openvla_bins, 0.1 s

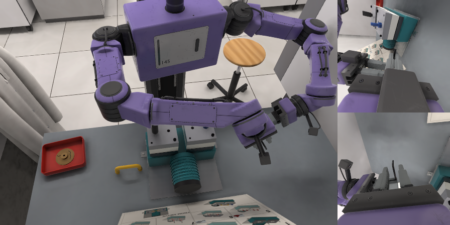R 285 88 711, 49 38 79, -82 51 26, 28. L 284 50 751, -82 50 26, 48 38 79, 4. Base. Camera 807, -1 -58 -81

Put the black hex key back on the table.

123 124 121 128 126 129 77 128 130 129 137 126 123 1 128 128 128
